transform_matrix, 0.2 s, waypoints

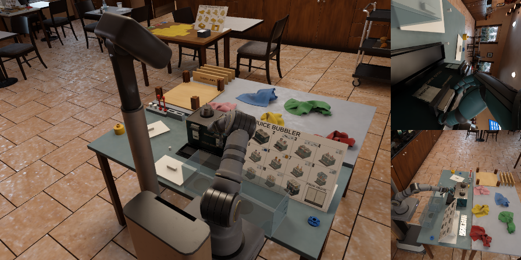R 576 357 170, 68 0 -73, -2 100 -2, 59, tips 13 4 105, 17 75 106, 3 75 105. Base. Camera -425 -334 1005, 64 54 -55, 61 -79 -7
matrix: -0.728 -0.024 0.685 0.576 -0.033 0.999 0.001 0.357 -0.684 -0.022 -0.729 0.170; gripper: 0.059; thumb: 0.013 0.004 0.105; index: 0.017 0.075 0.106; middle: 0.003 0.075 0.105
base: 0.000 0.000 0.000

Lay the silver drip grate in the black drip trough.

matrix: -0.761 -0.025 0.648 0.558 -0.033 0.999 0.001 0.365 -0.648 -0.021 -0.762 0.205; gripper: 0.058; middle: 0.003 0.074 0.105
